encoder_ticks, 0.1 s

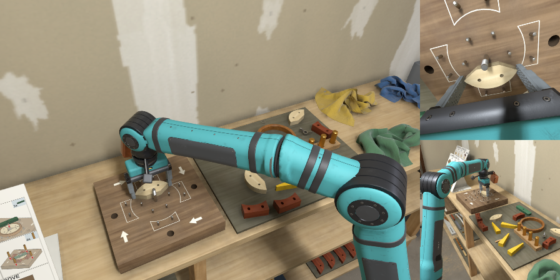R joints -58 16 83 0 81 39, 466 644 929, 0 0 -100, -33 95 0, 103. Camera -212 538 1710, 74 -8 -67, -11 -99 -1
1389,2232,2992,2045,2965,2491,103

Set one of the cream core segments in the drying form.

1390,2231,2994,2046,2965,2490,110
